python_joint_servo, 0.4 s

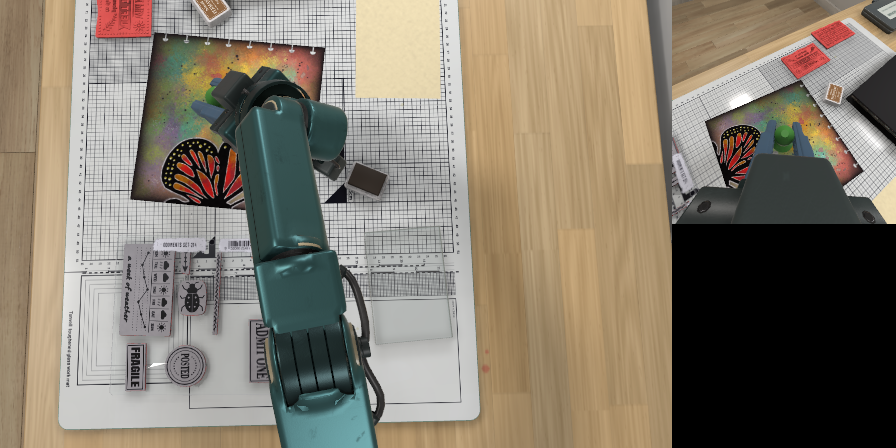R joints -54 59 50 36 46 -61, 238 446 815, -6 64 -77, 99 10 0, 21. Camera 130 156 1593, 13 12 -98, 69 -72 0
arm.servo_j([-0.950, 1.022, 0.866, 0.630, 0.799, -1.065])
arm.gripper.move(0.021)

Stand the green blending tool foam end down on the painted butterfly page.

arm.servo_j([-0.949, 1.061, 0.876, 0.659, 0.761, -1.107])
arm.gripper.move(0.015)
